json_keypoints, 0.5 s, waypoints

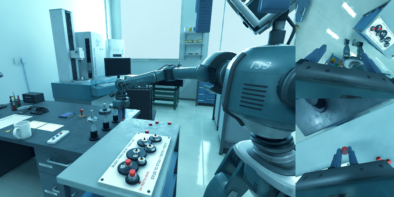R 486 -487 83, 1 0 -100, -55 -84 0, 21. L 341 240 492, 0 0 -100, 0 -100 0, 110. Base. Camera 462 427 445, -14 -96 -26, -99 14 0
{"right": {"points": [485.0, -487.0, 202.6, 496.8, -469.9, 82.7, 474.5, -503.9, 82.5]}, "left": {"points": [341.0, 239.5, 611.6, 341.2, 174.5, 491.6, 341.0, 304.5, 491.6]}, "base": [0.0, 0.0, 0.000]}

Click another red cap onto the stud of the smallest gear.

{"right": {"points": [444.8, -305.6, 211.5, 449.0, -296.1, 91.6, 439.3, -313.6, 91.5]}, "left": {"points": [341.2, 239.8, 611.5, 341.4, 174.8, 491.5, 341.2, 304.8, 491.4]}, "base": [-0.1, -0.1, 0.000]}
